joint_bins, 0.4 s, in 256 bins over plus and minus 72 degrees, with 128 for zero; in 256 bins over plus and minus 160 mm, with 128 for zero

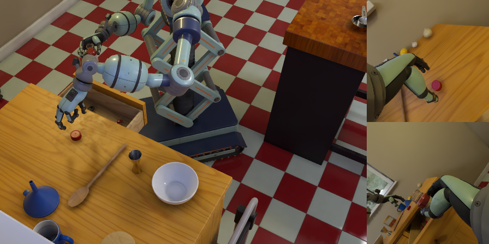R joints 13 7 -41 113 -151 26 -106, 459 156 918, 0 100 -1, 100 0 5, 35, tips 16 22 124, 20 72 125, 4 72 125, -12 72 122. L joints 54 70 -31 90 -127 85 -141, 566 561 980, 0 -1 -100, -85 -52 0, 77, tips 15 0 125, 24 -93 126, 6 -93 126, -10 -40 66. Torso joints 326. Camera 441 1560 2081, -17 -62 -77, -96 27 0

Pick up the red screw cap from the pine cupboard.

128 128 128 128 128 128 128 54 128 128 128 128 128 128 128 128 128 128 128 128 121 127 131 126 126 123 127 181 128 124 128 127 130 128 128 133 128 128 128 128 128
